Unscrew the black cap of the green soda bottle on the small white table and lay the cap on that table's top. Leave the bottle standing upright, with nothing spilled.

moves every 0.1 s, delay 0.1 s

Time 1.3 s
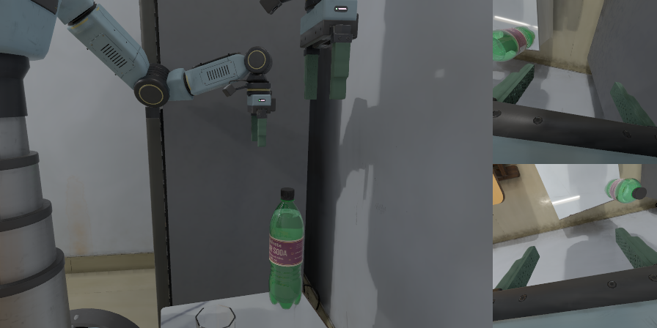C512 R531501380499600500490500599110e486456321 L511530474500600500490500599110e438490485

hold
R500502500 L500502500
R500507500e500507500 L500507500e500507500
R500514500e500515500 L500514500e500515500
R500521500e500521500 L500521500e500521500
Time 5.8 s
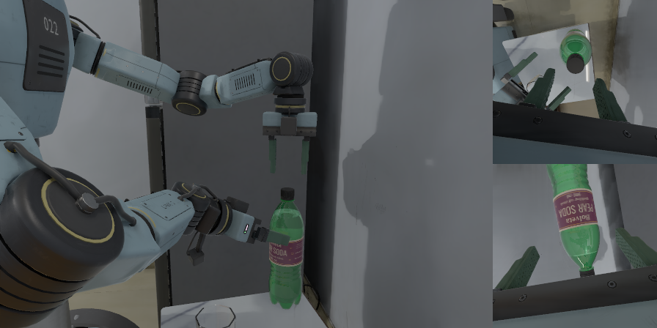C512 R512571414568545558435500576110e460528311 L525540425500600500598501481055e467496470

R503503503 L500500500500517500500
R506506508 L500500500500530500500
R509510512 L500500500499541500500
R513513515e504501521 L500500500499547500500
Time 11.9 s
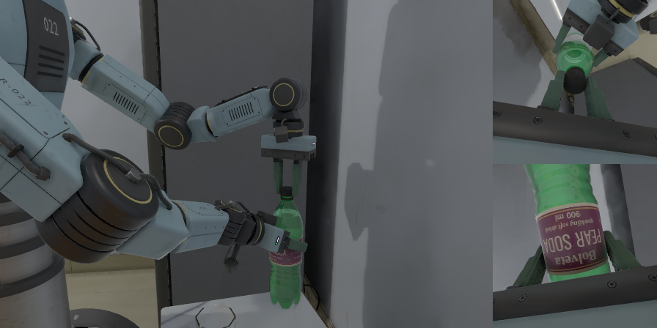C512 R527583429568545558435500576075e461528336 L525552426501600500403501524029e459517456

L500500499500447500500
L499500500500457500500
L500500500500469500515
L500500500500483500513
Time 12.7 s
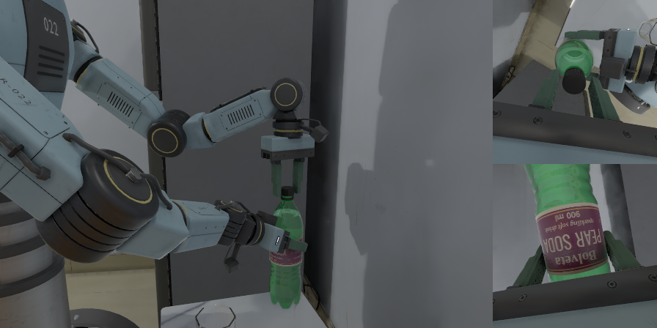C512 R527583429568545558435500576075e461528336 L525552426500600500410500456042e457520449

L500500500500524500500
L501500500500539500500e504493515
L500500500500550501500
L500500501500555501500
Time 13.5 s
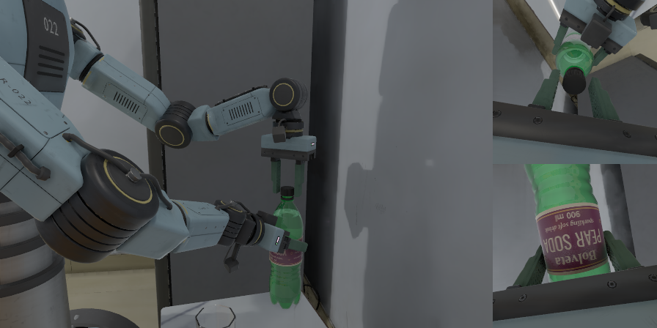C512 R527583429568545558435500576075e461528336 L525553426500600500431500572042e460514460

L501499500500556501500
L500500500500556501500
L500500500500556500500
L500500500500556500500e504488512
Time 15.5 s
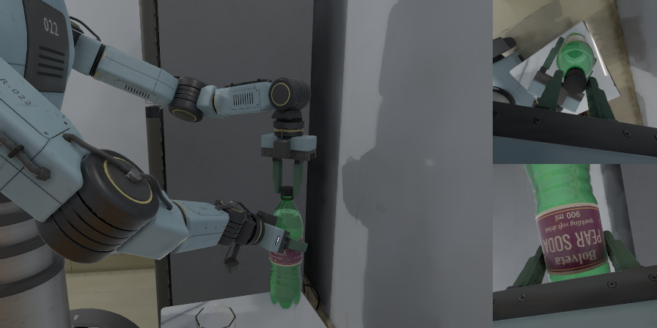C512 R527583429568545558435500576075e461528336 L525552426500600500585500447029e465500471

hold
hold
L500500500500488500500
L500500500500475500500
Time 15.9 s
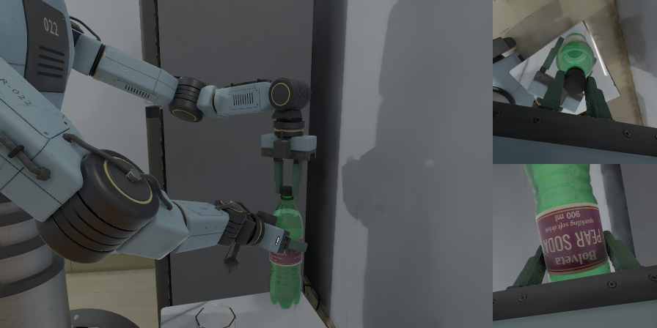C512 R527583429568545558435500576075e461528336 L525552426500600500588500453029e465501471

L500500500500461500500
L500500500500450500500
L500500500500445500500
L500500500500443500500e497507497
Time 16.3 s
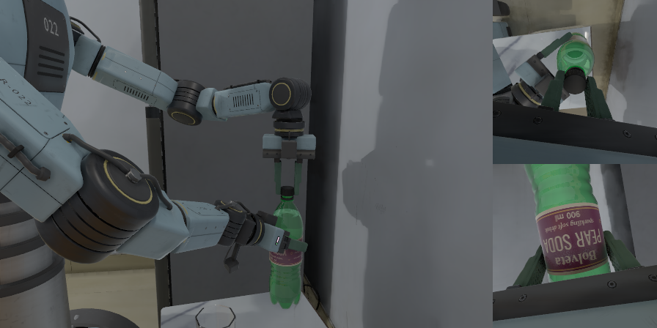C512 R527583429568545558435500576075e461528336 L525552426500600500598500518029e464504469

L500500500500443499500
L500500500500444499500
L500500500500444500500
L500500500500444500500
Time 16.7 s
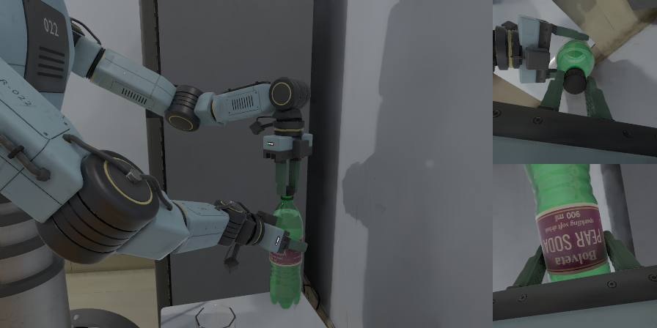C512 R527583429568545558435500576075e461528335 L525552426500600500561500579029e463508466

L500500500500444500500
L500500500500445500500
L500500500501444500500
L499500500501444500500
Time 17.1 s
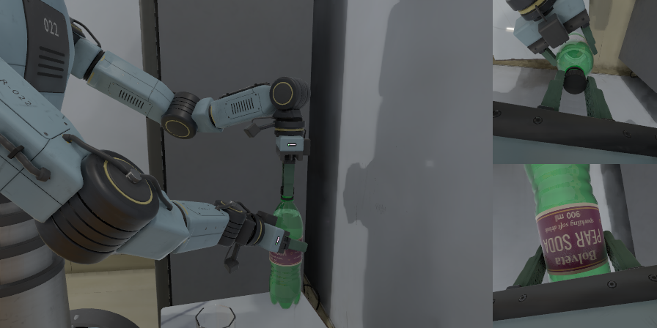C512 R527583429568545558435500576075e461528335 L525552426500600499483501599029e461512462

L499500500500444500500
L500500500500444500500e497507490
L500500500501444500500
L500500500501444500500
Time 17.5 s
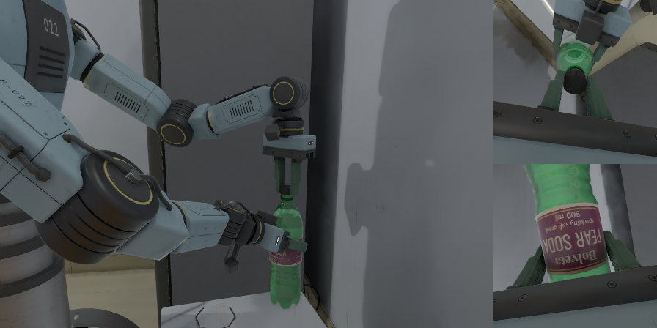C512 R527583429568545558435500576075e461528336 L525552426500600499415500553029e460516457

L499500500500444500500
L499500500500446500500
L500500500501456500500
L500500500501469501500
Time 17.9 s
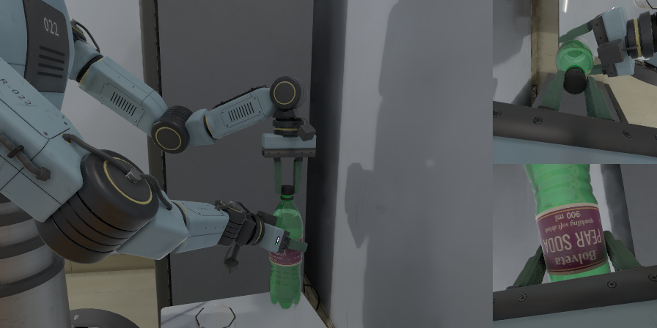C512 R527583429568545558435500576075e461528336 L525552426500600499403500476029e458519451

L500499500500483500500
L500497500
L500497500500499500500
hold
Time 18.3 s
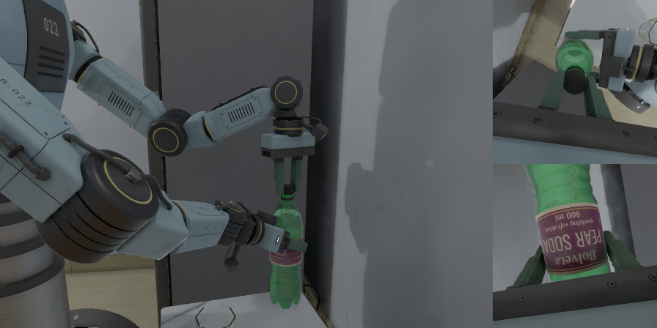C512 R527583429568545558435500576075e461528336 L525551426500600500410500456029e458519449

hold
hold
L500496500
L500493500
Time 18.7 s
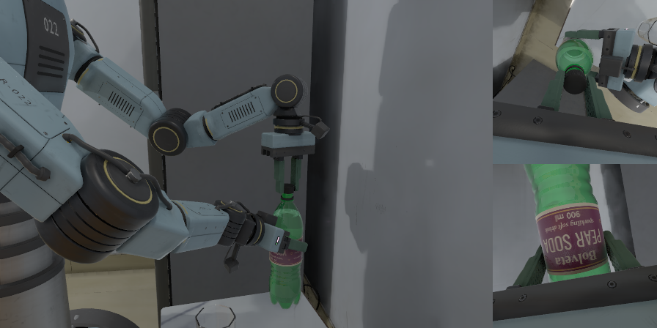C512 R527583429568545558435500576075e461528336 L525550426500600500410500456029e458519449

L500493500
R500500500500500500535 L500495500e502497504
L500495500e502497505
L500496501e502497505
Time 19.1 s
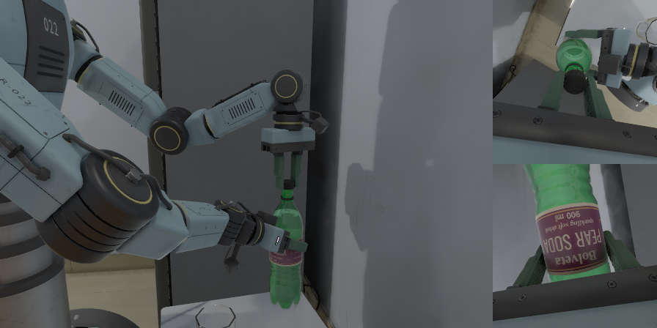C512 R527584429568545558435500576095e461528336 L525548426500600500410500456029e459518450

L500496500e502497504
L500496500e502496505
R500500500 L500496500e502496505
R499500500 L500496500e502496506
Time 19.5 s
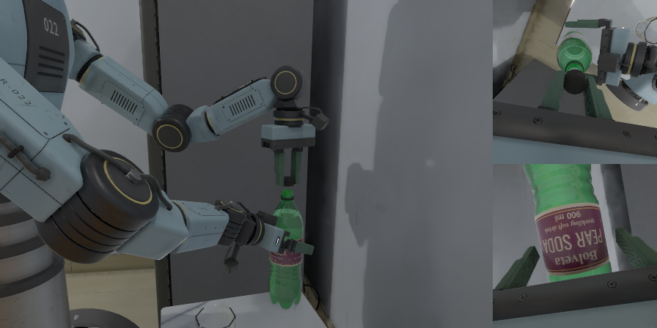C512 R527583429568545558435500576110e461528336 L525546426500600500410500456029e460516452

R497498497 L497494498500501500500e502495511
R493495493 L492493496e501494518
R485490487 L479495492500503500500e496498525
R477486481 L467497488499504500500e491501529
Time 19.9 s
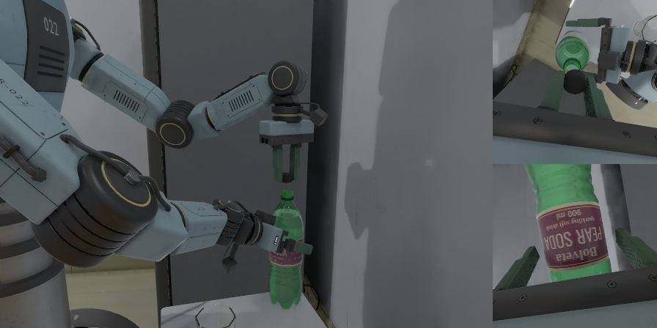C512 R524581426568545558435500576110e461529330 L521543425501600501409501458029e460515460

R472482476 L456499484499505500500e489503529
R471480472 L450502482500506501500e487504525
R474482467 L450513483500507502500e484512516
R480485461 L455524484499507501500e480519508
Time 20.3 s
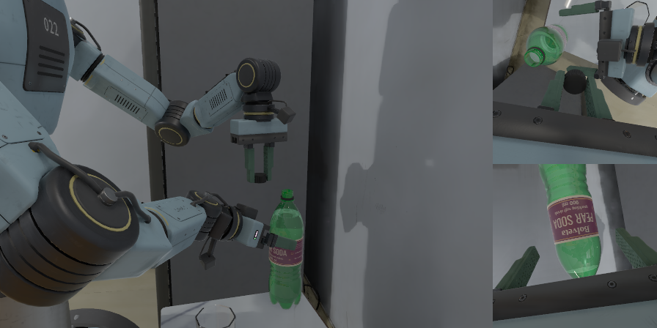C512 R512573414568545558435500576110e460529312 L501545418501600500406501466029e454517470

R487489457 L465537487499506501500e477522504
R492492454 L476545491500506501500e478519503
R496494452500500500500 L484552494500506500500e480516503
R498495452 L490554497500506500500
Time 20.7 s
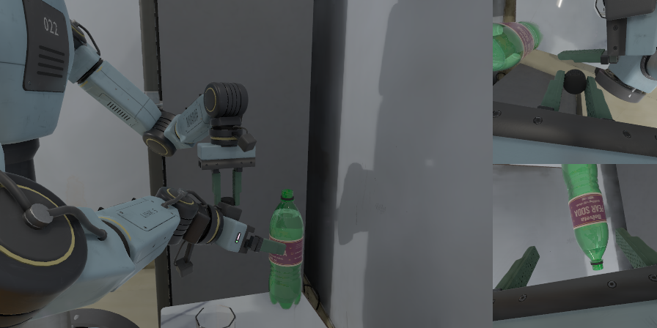C512 R507569395568545558435500576110e456524293 L489564414500600500403500474029e445526472

R499495452 L494554498500507500500
R498496452e485480460 L497554499500507500500
R499495452e485478462 L498555499500506499500
R499496453e483478465 L499555499499506499500
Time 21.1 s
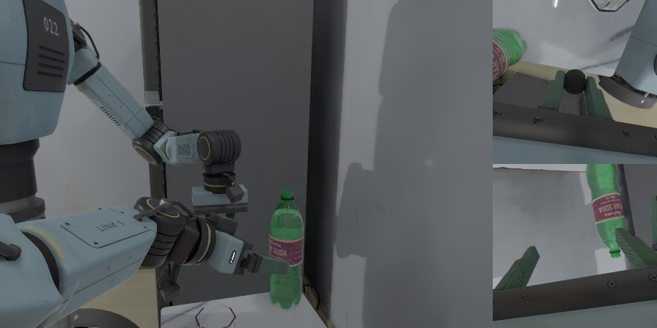C512 R506567374568546558435500576110e449516275 L487587413499600500401500484029e439531470

R499497457 L499555500499506499500
R499497463 L500553500500506500500
R500497474 L500548500500506500500
R500499484 L500541500500505499500e500504486
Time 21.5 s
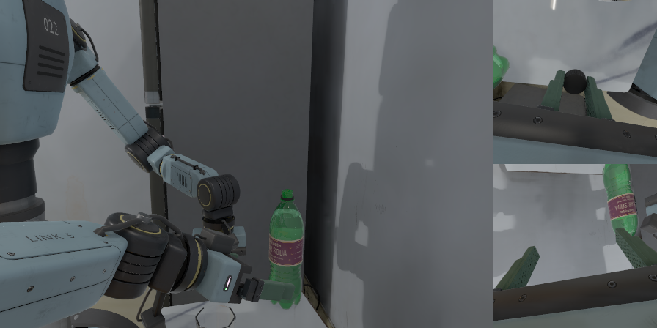C512 R506566359568546558435500576110e442509265 L487608413499600500400499492029e437535464

R500500493 L500529500500504499500
L501517500
L500510500
L500506500
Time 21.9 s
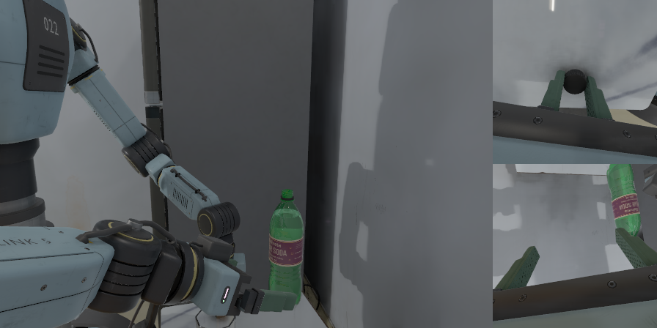C512 R505565356568545558435500576110e441508264 L487619413500600500400500496029e437535461

hold
hold
L500500500
hold
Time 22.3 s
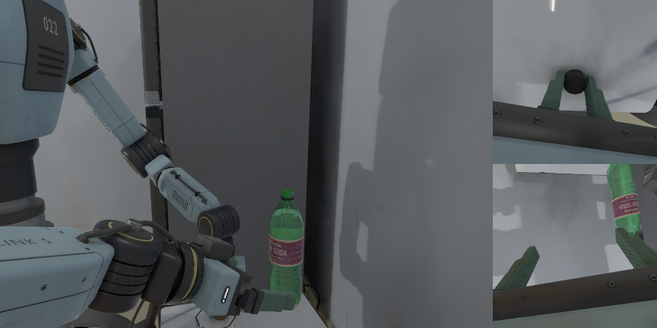C512 R506565357568545558435500576110e441508264 L487619413500600500400500496029e437535460

hold
hold
L500500500500500500527
hold
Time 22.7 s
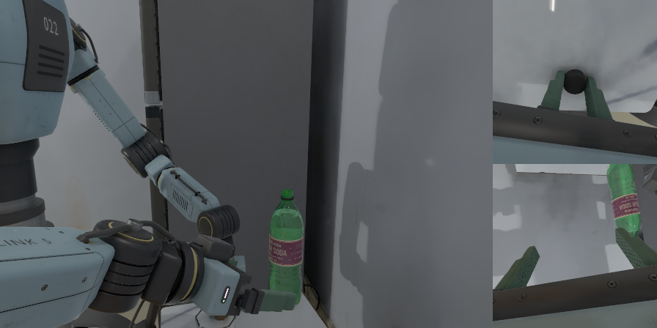C512 R506565357568545558435500576110e441508264 L487619413500600500400500496029e437535460

hold
hold
hold
L500495500
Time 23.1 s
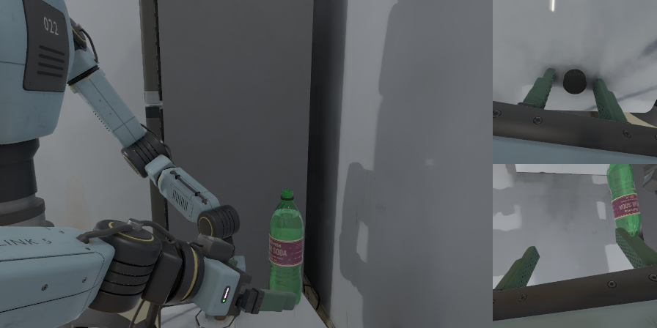C512 R506565357568545558435500576110e441508264 L487619413500600500400500496056e437535460

L500488500
L500475500
L500462500
L501455500
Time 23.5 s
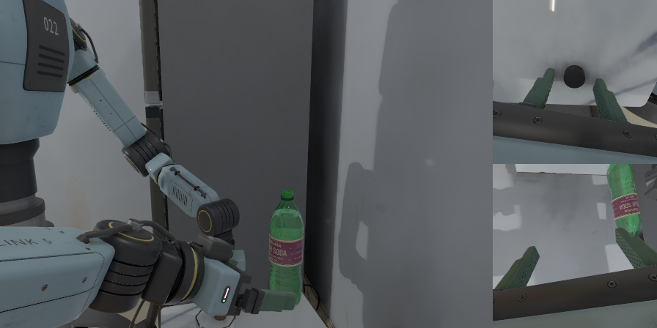C512 R506565357568545558435500576110e441508264 L487612413500600500400500496056e437534465

L500454500e506490516
L500464500
L500476500
L500488500
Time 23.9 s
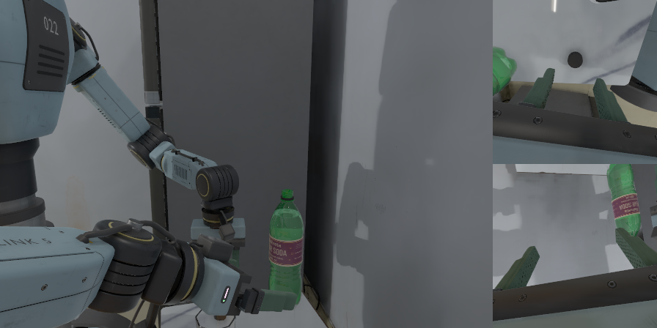C512 R506565357568545558435500576110e441508264 L487594413501600500400501496056e439531470

L500496500
hold
hold
hold
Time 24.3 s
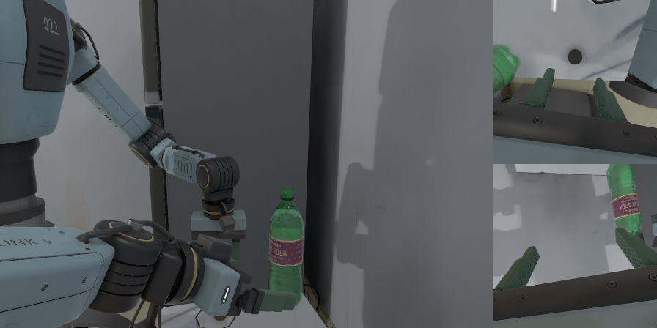C512 R506565357568545558435500576110e441508264 L487592413500600500400500496056e439531470

hold
hold
hold
hold
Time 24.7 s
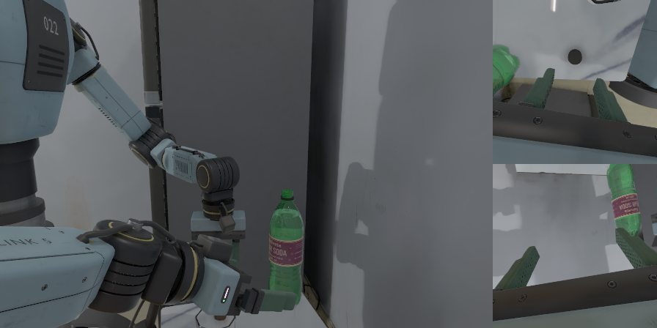C512 R506565357568545558435500576110e441508264 L487593413500600500400500496056e439531470

hold
hold
hold
hold
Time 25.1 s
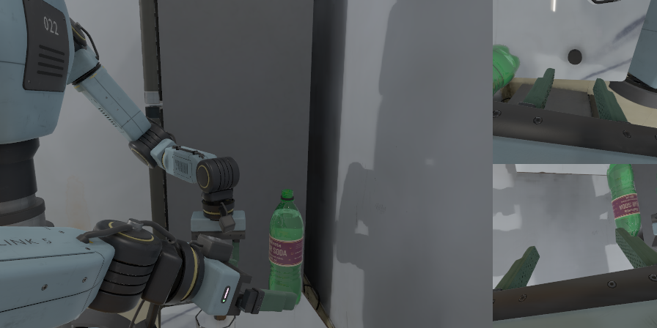C512 R506565357568545558435500576110e441508264 L487593413500600500400500496056e439531470

hold
hold
hold
hold
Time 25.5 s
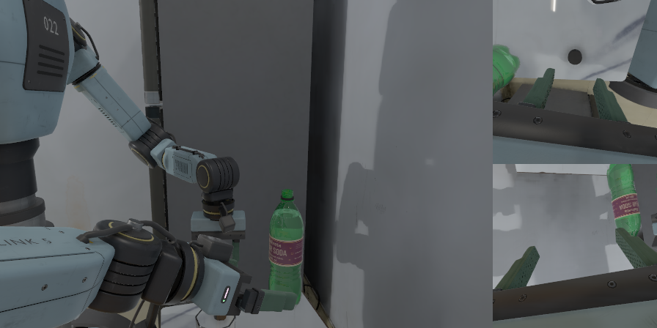C512 R506565357568545558435500576110e441508264 L487593413500600500400500496056e439531470

done
